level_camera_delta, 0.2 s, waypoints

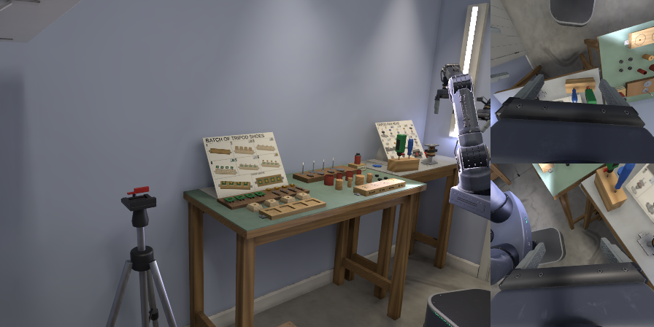R 1312 264 2078, -55 83 -10, -13 4 99, 110. L 1112 167 2045, 0 100 0, -97 0 -24, 110. Base. Camera 548, 0 23 97, 100 -2 0

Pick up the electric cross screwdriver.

R482515497503490502500 L500500500500500500500
